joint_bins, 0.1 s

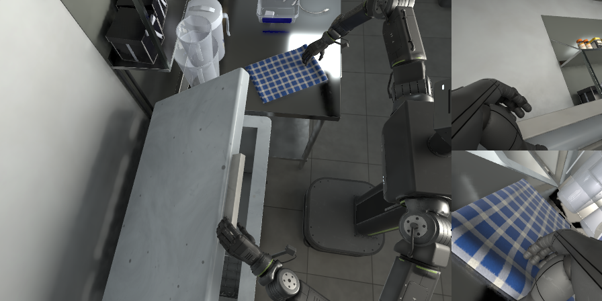R joints -30 110 -43 79 -142 -44 -132, 323 -589 894, 5 3 -100, 89 45 6, 61, tips 12 2 105, 18 75 106, 3 76 105, -10 76 102, -23 77 91. L joints 38 72 -30 108 136 -12 -31, 573 261 1227, 55 -71 -45, -60 4 -80, 46, tips 12 -10 105, 18 -69 105, 3 -69 105, -10 -69 102, -23 -71 92. Torso joints 774. Camera 494 359 2041, 15 -36 -92, -98 -14 -10

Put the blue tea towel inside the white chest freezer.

128 128 128 128 128 128 128 187 129 129 128 128 128 128 128 128 128 128 128 128 128 128 128 129 128 127 128 128 128 128 148 128 128 128 128 128 128 128 128 128 128 128 128 128 128 128 128
